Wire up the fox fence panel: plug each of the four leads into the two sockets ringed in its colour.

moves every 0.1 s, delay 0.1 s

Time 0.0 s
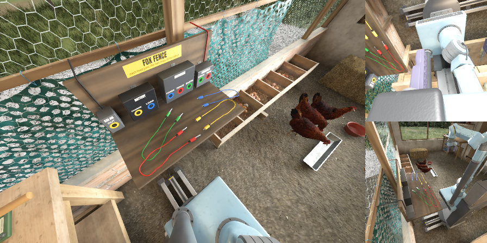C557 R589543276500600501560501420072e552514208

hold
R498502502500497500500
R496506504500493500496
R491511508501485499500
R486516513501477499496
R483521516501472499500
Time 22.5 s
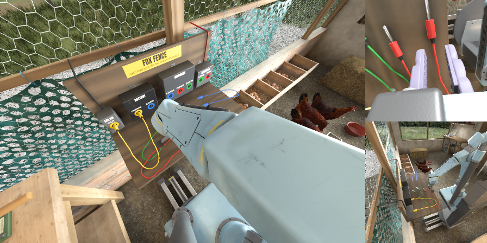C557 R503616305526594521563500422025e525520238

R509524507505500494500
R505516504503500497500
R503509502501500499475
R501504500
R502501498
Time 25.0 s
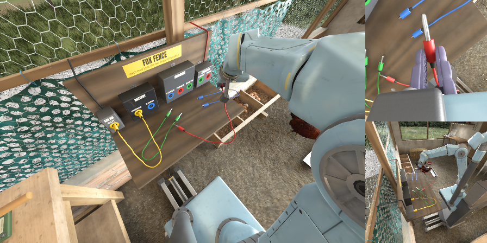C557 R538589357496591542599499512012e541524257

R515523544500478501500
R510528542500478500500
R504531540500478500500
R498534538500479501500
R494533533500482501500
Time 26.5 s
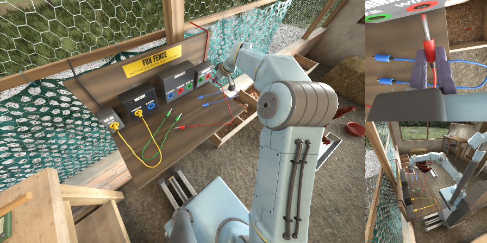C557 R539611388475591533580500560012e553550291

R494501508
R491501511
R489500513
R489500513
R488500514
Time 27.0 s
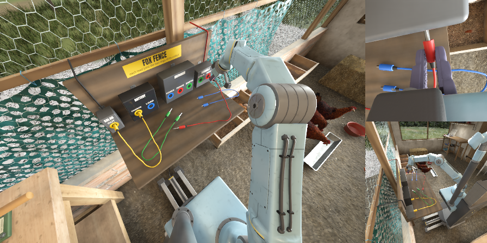C557 R536611393475591533580500560012e550556296

R487500515
R489500514
R494500507
R497500502
R500500498
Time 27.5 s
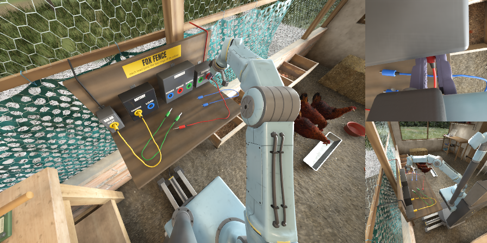C557 R534611395476591532580500560012e549558298

R501500497
hold
hold
R499499498500499500513
R498499499
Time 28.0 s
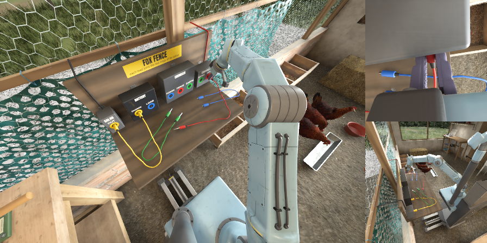C557 R534611395475591534580499560013e549557297

R497498498
R498498498
R500493496
R501487493500499500500
R499482484499494500500
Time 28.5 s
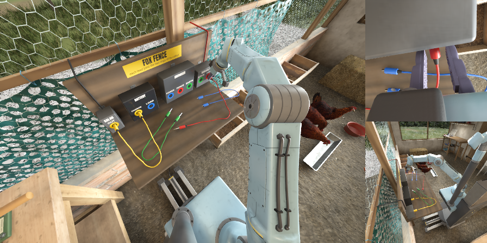C557 R534608393475591534579499561025e549554295

R494482474498489499500
R488486463498483498500e499473476
R482492456498478497500
R479495452497476497500
R479497452497476497500
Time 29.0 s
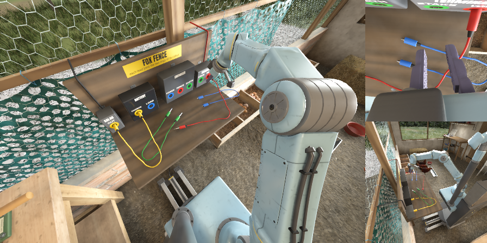C557 R526602372469593521555499584025e550541283

R480498452498476497500
R480499452498476496500
R480500453498476496500
R478502452499475496500
R480505453499476496500
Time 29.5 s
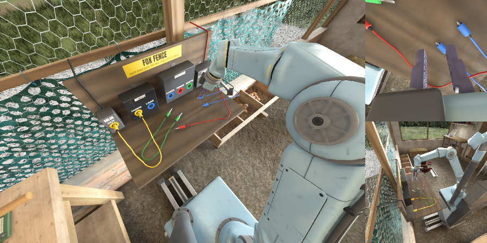C557 R515602346471596504512499599025e549530269

R481507454499477496500
R481510456500478496500
R483511459500480497500
R487510469500484498500
R493507482500490498500
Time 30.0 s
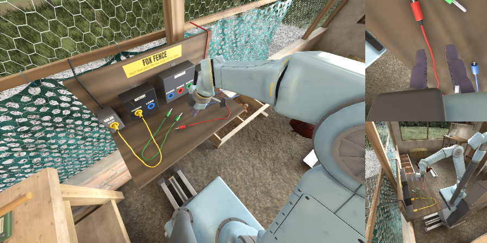C557 R507607325477597495476500597025e547525260

R496503491500495499500
hold
hold
hold
R497507499499501503500e498501503
R493515498498501506500
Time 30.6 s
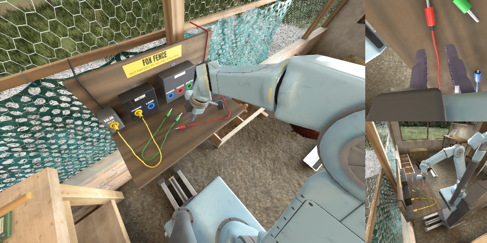C557 R505608322478597493470500595025e546525259

R489524497497500510500
R487528496496500512500
R488528496496501511500
R490523497498501508500
R494516498
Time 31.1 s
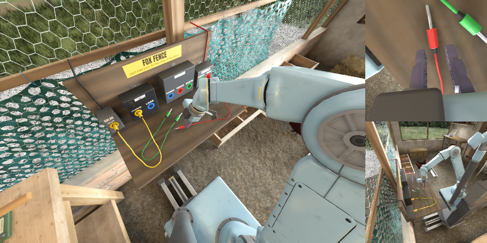C557 R499622320461591488471500596025e550530268

R497509499500500501475
R498503501
R499501503
hold
hold
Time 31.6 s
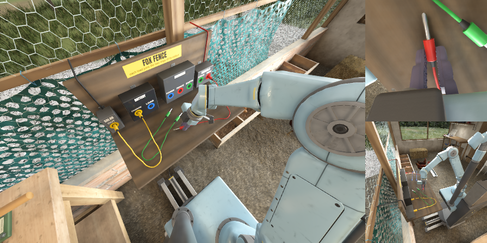C557 R498625320459591488471500596013e549531270

hold
R500493502
R501485504
R501473507500501500500
R501464510500504500500
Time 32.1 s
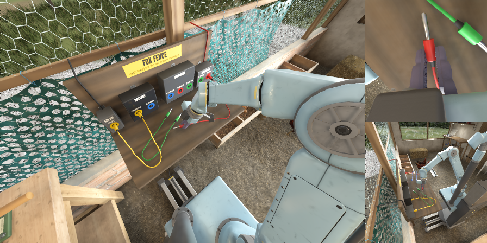C557 R498621321459591488471500596012e550529267

R501461512500510500500
R502464514499516500500
R503470518499522500500
R504475522500526500500
R504482526500528500500
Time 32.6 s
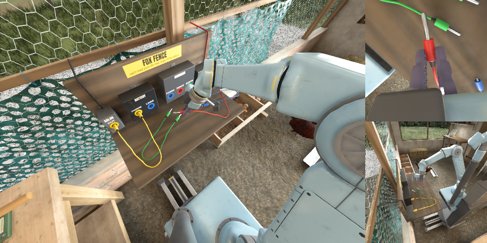C557 R499602330458591499499501600012e548525260

R505489529500528500500
R505498531500528499500
R506505531500528499500
R506513528500528499500e485505508
R505520525500528500500
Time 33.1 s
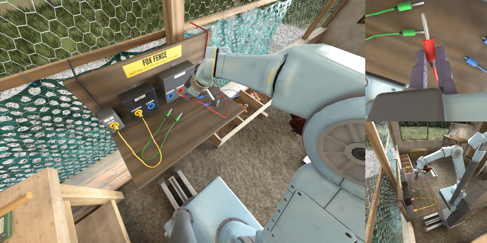C557 R501599344462591518545501589012e545526262

R501524521501526500500
R500525519501522499500
R497519514500515499500
R496513509500508500500
R498507504
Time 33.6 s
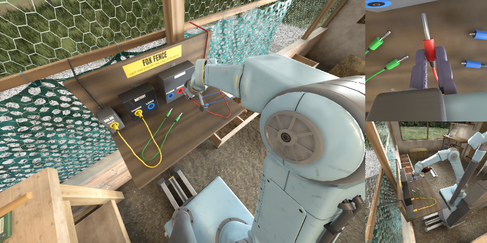C557 R502610355473591533578500562012e536531268

R499503501500501500500
R500500500
hold
hold
hold
R498499502
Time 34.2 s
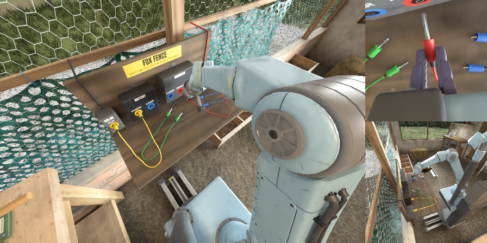C557 R502612356474591534580500560012e535532269

R496499503
R496499504
R496499506
R494500509
R491501511
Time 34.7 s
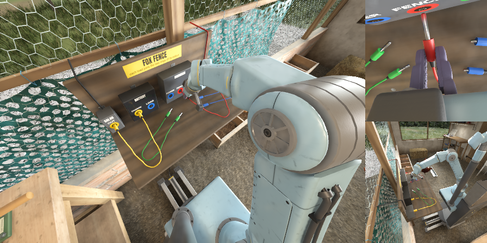C557 R500611359474591534580500560012e533533271

R490500512
R490500513
R489500514
R488500514
R490500512
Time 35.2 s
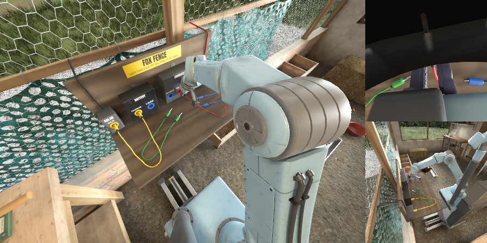C557 R495611364475591532580501560012e530538277

R494500507
R498500502
R501500498
R501499497
R501499497
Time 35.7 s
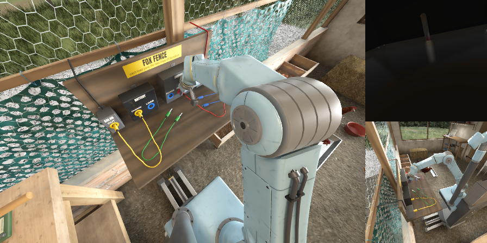C557 R495611364475591534580500560012e531537275

hold
hold
R500499498500500500512
R499499499
R498498498
R499497498
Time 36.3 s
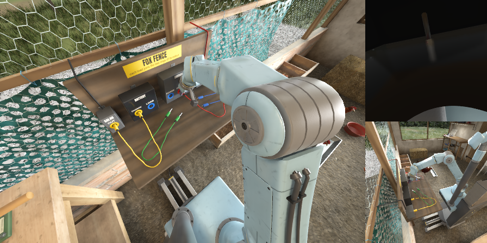C557 R495611364475591534580500560025e531537275

R501492496500499500500
R504487495500497500500
R511483494499492499500
R519482494498486499500
R526486494497478498500
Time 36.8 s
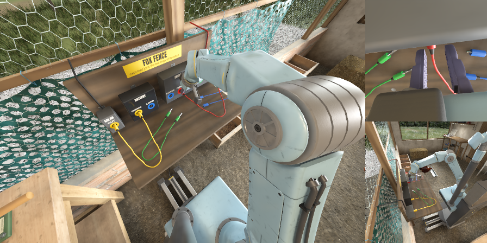C557 R498605362473591531575500566025e533534273

R530492495497472497500
R531496496497470496500
R532498497498470496500e519507511
R532500497498469496500
R532501496499469496500
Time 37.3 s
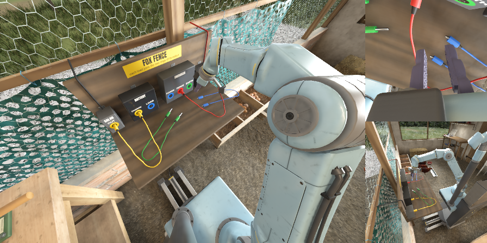C557 R516602359469595508526500596025e548537278

R533504496500469495500
R532507496500469495500
R531511497500470496500
R529513498501473496500
R523510498501479497500
